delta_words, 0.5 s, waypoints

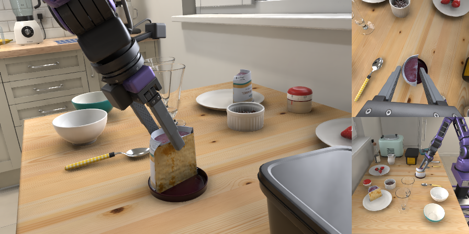R -32 207 478, 34 90 28, 63 0 -77, 50. Camera 293, -2 34 94, 100 7 0

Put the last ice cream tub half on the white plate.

R right 2 down 15 away 3 tipaway 0
